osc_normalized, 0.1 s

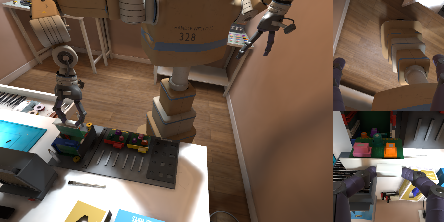R 227 -580 210, 32 -21 -92, 53 85 -1, 32, tips 0 -24 145, 0 25 146. L 281 144 438, 0 0 -100, 0 -100 0, 126, tips 0 75 146, 0 -74 147. Base. Camera 682 -431 689, -61 33 -72, 38 92 11

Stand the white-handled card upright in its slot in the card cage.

[-0.025, -0.024, 0.002, -0.011, -0.016, 0.002, 0.72, 0.000, 0.000, 0.000, 0.000, 0.000, 0.000, 0.000, 0.000, 0.000, 0.000, 0.000, 0.000, -1.00, 0.000, 0.000, 0.000, 0.000, 0.000, 0.000, 0.000, 0.000, 0.000]
